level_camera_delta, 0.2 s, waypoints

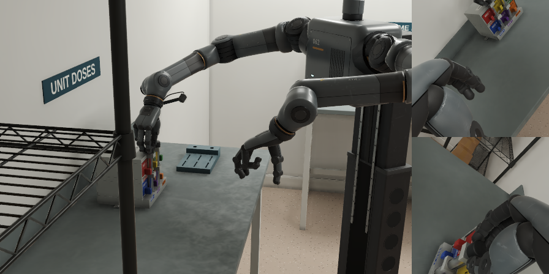R -180 589 1666, -1 100 -2, -37 -3 -93, 17, tips 17 29 123, 25 65 124, 6 61 124, -14 43 56. L 136 520 1270, 0 100 -1, 86 -1 -52, 72, tips 17 -2 124, 28 -91 125, 6 -91 124, -13 -40 66. Base. Camera 771, 0 31 95, 100 0 0

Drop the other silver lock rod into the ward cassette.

R500489500500500499511t500493500i501507500m500508500r500499502 L500500500499500500501t500500500i500500500m500500500r500500500 B500500500
